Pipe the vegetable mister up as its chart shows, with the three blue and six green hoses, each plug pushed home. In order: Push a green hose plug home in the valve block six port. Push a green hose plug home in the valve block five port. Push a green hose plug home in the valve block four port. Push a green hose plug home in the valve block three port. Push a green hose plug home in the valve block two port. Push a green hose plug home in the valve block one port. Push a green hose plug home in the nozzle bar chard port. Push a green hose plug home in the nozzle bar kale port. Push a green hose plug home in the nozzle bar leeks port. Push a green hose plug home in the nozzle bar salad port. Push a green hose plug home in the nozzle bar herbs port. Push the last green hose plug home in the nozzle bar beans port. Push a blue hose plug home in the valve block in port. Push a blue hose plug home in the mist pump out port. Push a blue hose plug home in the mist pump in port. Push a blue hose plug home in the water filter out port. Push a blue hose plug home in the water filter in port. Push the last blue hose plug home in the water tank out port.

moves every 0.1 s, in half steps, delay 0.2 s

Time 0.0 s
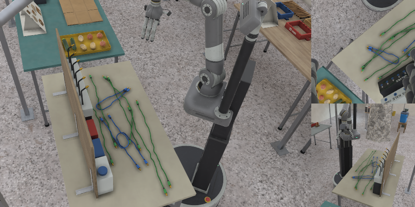C547 R517779663500600500464500407152t500408676i530590678m500590678r470590678e585693593

hold
B500500498
B500500492
B500500483
B500500474
R501500502 B500500466
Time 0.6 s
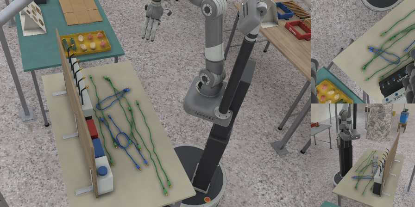C547 R519779664500600500463500407152t500408676i530590678m500590678r470590678e585693593

B500500458
R501500502 B500500451
B500500445
B500500439
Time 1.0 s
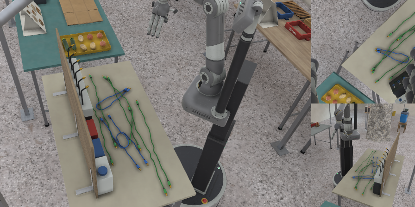C547 R530779675500600500452500412152t500408676i530590678m500590678r470590678e588693596

R503500500 B500500433
B500500429
B500500425
B500500422
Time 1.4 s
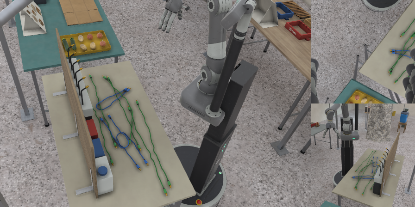C547 R553780689500600500436500423152t500408676i530590678m500590678r470590678e593693601

B500500420
B500500419
B500500419
B500500419
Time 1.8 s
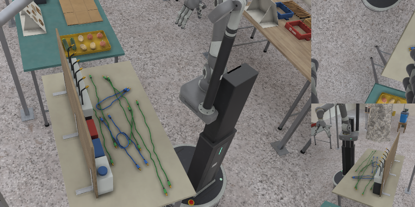C547 R583780701500600500420500440152t500408676i530590678m500590678r470590678e601693605

B500500421
B500500423
B500500427
B500500431
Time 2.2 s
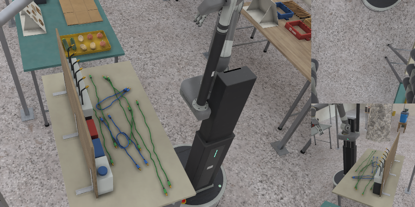C547 R617780705500600500408500462152t500408676i530590678m500590678r470590678e611693608

B500500436
B500500441
B500500447
B500500455
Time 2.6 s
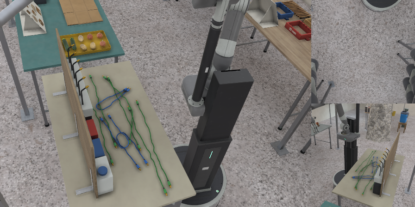C547 R645780702500600500402500482152t500408676i530590678m500590678r470590678e619693608

R498500501 B500500463
B500500470
B500500478
R497498500 B500500486
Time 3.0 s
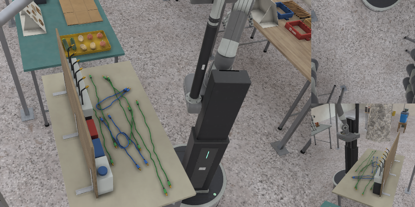C547 R663780696500600500400500496152t500408676i530590678m500590678r470590678e626693607

B501500494
R497500500 B509500499
B523500501
B537500501
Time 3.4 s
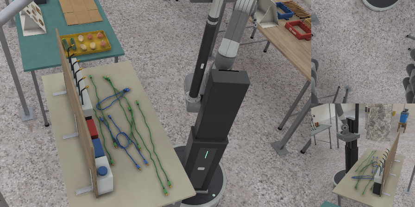C547 R666779695500600500400500499152t500408676i530590678m500590678r470590678e626693606

B548500501
B554500500
B554500500
B548500500
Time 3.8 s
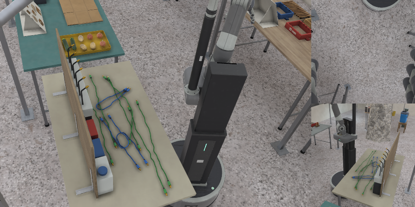C547 R666780713500600500400500498152t500408676i530590678m500590678r470590678e626693621

B537500500
B524500500
B509500501
B501500505
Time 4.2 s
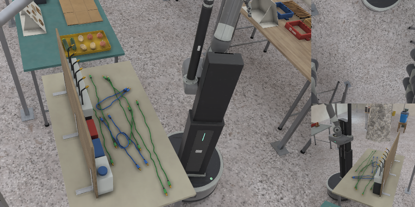C547 R666780733500600499400500498152t500408676i530590678m500590678r470590678e626693642

B499500512
B500500520
B500500527
R498500501 B500500534
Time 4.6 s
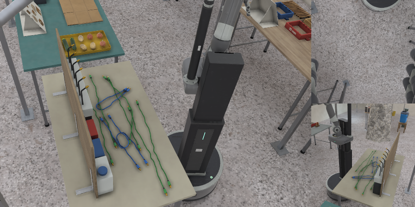C547 R663779734500600500400500496152t500408676i530590678m500590678r470590678e625693645

B499500541
R497498500 B499500547
B500500553
R498500501 B500500559
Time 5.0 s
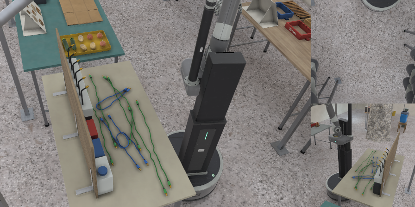C547 R648779739500600500401500485152t500408676i530590678m500590678r470590678e621693645

B500500564
B500500569
B500500573
B500500576
